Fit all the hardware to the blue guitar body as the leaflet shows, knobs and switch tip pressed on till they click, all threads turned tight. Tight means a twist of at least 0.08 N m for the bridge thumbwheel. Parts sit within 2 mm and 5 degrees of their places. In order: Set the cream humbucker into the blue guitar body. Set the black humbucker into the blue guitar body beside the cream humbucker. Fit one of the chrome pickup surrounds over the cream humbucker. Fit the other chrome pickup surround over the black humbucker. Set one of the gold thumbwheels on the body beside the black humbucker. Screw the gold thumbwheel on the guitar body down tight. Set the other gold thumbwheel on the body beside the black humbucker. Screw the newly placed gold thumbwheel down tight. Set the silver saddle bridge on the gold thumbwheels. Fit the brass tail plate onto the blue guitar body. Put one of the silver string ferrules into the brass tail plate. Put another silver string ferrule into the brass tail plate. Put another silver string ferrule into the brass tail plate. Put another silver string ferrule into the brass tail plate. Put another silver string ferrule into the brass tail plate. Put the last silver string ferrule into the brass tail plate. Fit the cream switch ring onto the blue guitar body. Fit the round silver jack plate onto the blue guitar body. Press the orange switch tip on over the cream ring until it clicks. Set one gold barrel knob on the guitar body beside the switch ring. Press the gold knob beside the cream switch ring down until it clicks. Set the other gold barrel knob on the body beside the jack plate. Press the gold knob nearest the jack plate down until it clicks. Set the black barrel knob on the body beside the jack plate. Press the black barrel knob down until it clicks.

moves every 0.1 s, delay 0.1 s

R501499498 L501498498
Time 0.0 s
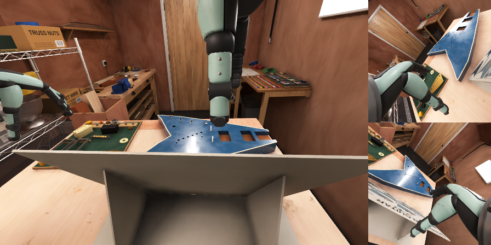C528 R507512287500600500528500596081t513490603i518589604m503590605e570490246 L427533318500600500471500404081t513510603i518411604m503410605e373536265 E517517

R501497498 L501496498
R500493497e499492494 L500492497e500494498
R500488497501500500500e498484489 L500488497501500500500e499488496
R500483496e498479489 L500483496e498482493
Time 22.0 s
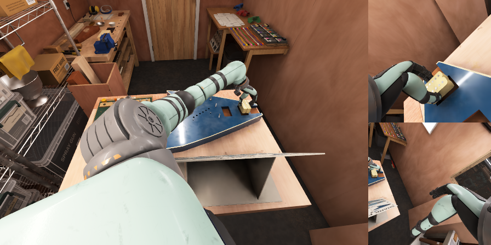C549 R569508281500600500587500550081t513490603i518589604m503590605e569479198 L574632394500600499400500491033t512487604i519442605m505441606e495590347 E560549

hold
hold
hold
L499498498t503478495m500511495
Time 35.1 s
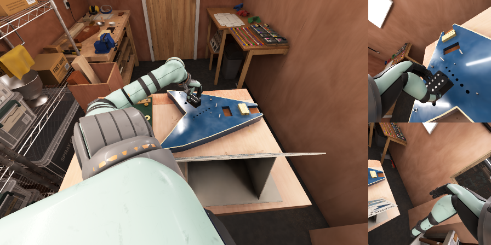C549 R569508281500600500587500550081t513490603i518589604m503590605e570479198 L514622394499600500418499442033t513484605i520439605m506439605e437590339 E560549

L547498495500519499500
L546499495500519499500
L546499496500518499500
L545499496500518499500
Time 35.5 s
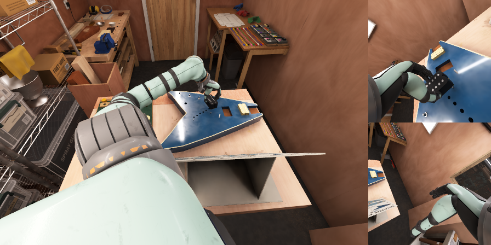C549 R569508281500600500587500550081t513490603i518589604m503590605e569479198 L535622392500600500405500467033t513484605i520439605m506439605e453590347 E560549

L541501495500517499500
L536504495500514499500
L526509496501510500500
L515514497501506500500
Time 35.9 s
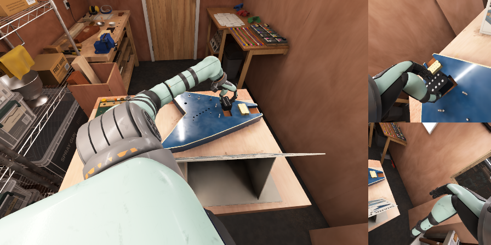C549 R569508281500600500587500550081t513490603i518589604m503590605e569479198 L550626391499600500401499489033t513484605i520439605m506439605e468591349 E560549

L506514498500503499500e512510495
L501511498
hold
hold
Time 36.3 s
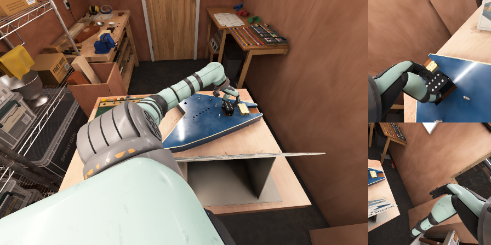C549 R569508281500600500587500550081t513490603i518589604m503590605e569479198 L552631391500600499400500491033t513484605i520439605m506439605e471594347 E560549

hold
L500498499
hold
hold
L499500499
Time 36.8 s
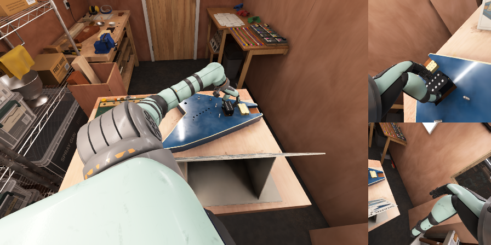C549 R569508281500600500587500550081t513490603i518589604m503590605e569479198 L552631391500600499400500491033t513484605i520439605m506439605e471594347 E560549

L498502499501501500500
L499502499t503478494m499510497
hold
L500500498
